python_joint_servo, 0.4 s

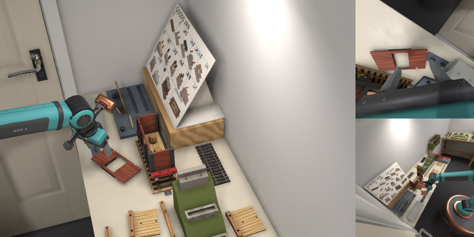R joints -6 -5 112 7 59 -27, 642 88 78, 22 14 -97, -50 87 1, 73. Base. Camera 353 -1095 1243, 34 67 -66, 87 -48 -4
arm.servo_j([-0.108, -0.083, 1.957, 0.129, 1.030, -0.468])
arm.gripper.move(0.073)
base.move(0.000, 0.000, 0.000)

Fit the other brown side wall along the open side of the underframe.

arm.servo_j([-0.183, 0.065, 1.813, -0.016, 1.329, -0.229])
